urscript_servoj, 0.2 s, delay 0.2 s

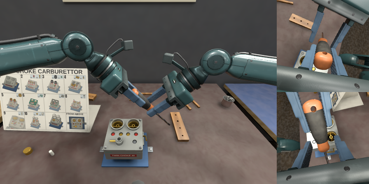R joints 100 49 -95 114 122 -50 -34, 408 -40 242, -1 72 -70, 100 0 -2, 50. L joints 101 40 -89 110 117 -55 -13, 408 -4 272, -2 -67 -74, -98 -13 14, 31. Torso joints 376. Base. Head 0 37. Camera 116 0 518, 80 0 -60, 0 -100 0
servoj([1.7406, 0.8632, -1.6539, 1.9943, 2.1207, -0.8724, -0.5968]) # right
rq_move(139) # right
servoj([1.7623, 0.6946, -1.5529, 1.9260, 2.0487, -0.9681, -0.2298]) # left
rq_move(184) # left
set_torso([0.376])
set_base([0.000, 0.000, 0.0000])
set_head([-0.0017, 0.6461])

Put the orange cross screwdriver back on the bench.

servoj([1.7335, 0.8523, -1.6599, 1.9981, 2.1036, -0.8562, -0.5851]) # right
servoj([1.7618, 0.6957, -1.5523, 1.9264, 2.0494, -0.9674, -0.2308]) # left
rq_move(255) # left
set_base([0.000, 0.000, -0.0002])
